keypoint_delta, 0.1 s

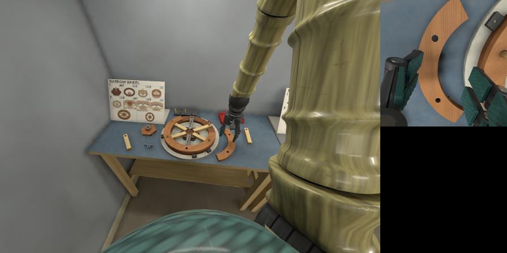R 217 544 518, 0 100 1, -82 0 57, 64. Base. Head -24 43. Camera 646, 0 68 73, 100 0 0

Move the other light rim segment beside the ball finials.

R442480489487500484511501512 B500500500
